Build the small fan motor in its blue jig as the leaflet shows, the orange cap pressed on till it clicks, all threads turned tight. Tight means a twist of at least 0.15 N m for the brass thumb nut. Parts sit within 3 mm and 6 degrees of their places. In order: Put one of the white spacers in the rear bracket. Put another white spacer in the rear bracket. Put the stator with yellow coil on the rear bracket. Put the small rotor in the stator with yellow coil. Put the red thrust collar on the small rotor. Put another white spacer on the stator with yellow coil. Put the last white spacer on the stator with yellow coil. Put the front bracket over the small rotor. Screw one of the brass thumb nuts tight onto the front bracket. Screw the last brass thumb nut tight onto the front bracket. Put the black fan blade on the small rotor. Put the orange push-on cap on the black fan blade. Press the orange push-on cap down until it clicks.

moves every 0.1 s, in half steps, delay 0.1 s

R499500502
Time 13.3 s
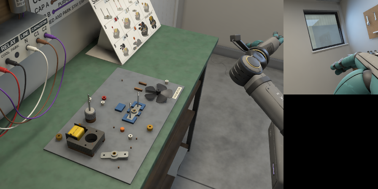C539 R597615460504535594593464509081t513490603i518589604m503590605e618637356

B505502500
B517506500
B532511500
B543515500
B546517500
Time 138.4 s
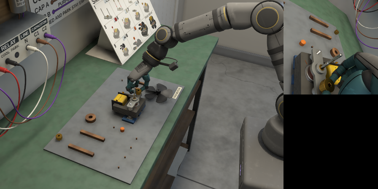C539 R504669461500600500409500459008t514524591i515552592m505537559e592589447

Rt501498500i501504500
Rt496499500i505502500
Rt490501500i509498500
Rt488503500i510496500
Rt492504500i506495500
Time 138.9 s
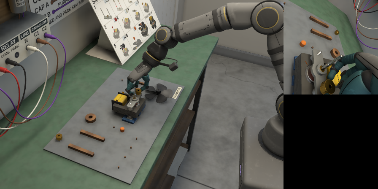C539 R504669460500600500409500459013t511521591i519556592m505537559e592589447

Rt498505499i501494499
Rt504507499i497492498
Rt505508498i495492497
Rt505505499
Rt505504499i496496498
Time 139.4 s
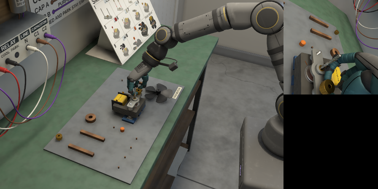C539 R504669460500600500409500459003t505528591i523548592m505537559e592589447

Rt506504498
Rt507503498i496496497
Rt508504498i496496497
Rt508504498i495496497
Rt508505497
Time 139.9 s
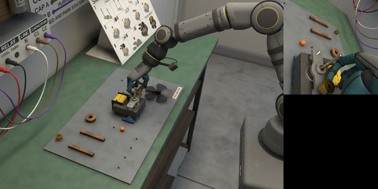C539 R504669461500600500409500459006t508526591i520550592m505537559e592589447

Rt507505497
Rt506506497i499495498
Rt504499499i499502500
Rt503497499i499505500
hold
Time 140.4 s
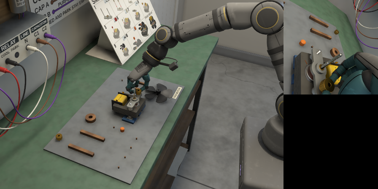C539 R504669461500600500409500459009t514524591i515552592m505537559e592589447

Rt497498500i503503500
Rt492500500i508500500
Rt488502500i510497500
Rt490503500i508495500
Rt496505500i503494499
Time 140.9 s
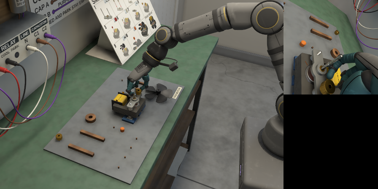C539 R504669460500600500409500459011t506522591i523554592m505537559e592589447

Rt502507499i498493498
Rt505508499i495492498
Rt506506499
Rt505504499
Rt506504498
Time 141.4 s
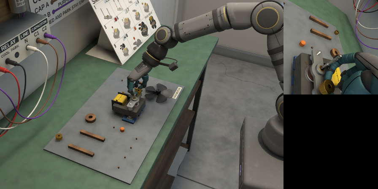C539 R504669460500600500409500459003t505528591i523549592m505537559e592589447

Rt506504498i496496497
Rt507504498
Rt508504498i495496497
Rt509505497i496496497
hold
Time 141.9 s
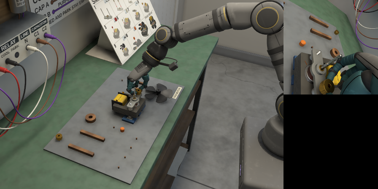C539 R504669461500600500409500459006t509525591i518551592m505537559e592589447

Rt507506497
Rt504499500i499500500
Rt503498499i498503500
Rt502497499i498505500
Rt500498500i501504500
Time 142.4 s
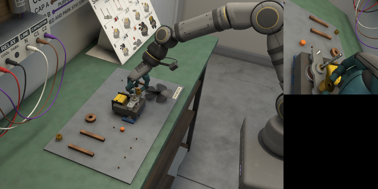C539 R504669461500600500409500459010t514523591i515553592m505537559e592589447

Rt494499500i506501500
Rt490501500i510498500
Rt489503500i510496500
Rt493504500i505495500
Rt499506500i500493499
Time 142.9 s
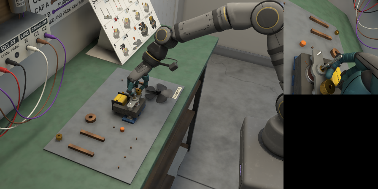C539 R504669460500600500409500459010t505523591i525553592m505537559e592589447

Rt504508499i496492498
Rt505508498i495492497
Rt505505499i496495498
Rt506504498
Rt507503498i496496497
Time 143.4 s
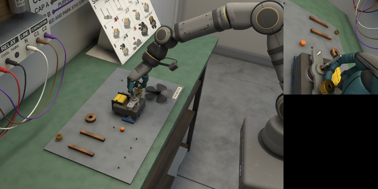C539 R504669460500600500409500459003t505528591i523549592m505537559e592589447

Rt508503498i496496497
Rt508504498i496496497
Rt508505497i496496497
Rt507505497i496495497
Rt507505497
